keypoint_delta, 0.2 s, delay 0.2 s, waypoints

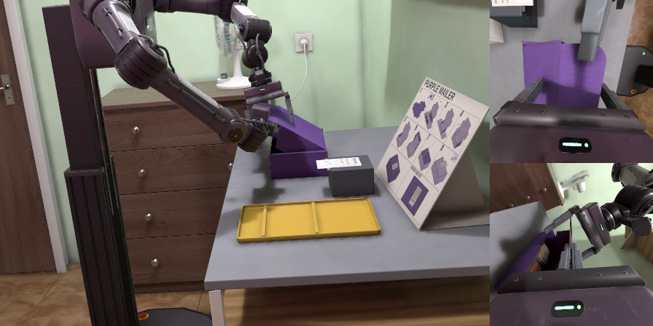R 16 392 1724, 16 3 99, 26 -97 -2, 2. L 43 423 1784, 16 96 -22, -98 18 7, 110. Base. Camera 567, -3 29 96, 100 9 0

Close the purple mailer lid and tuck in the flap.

R499514501508489499496497500 L499501501503499497495502500 B500500500
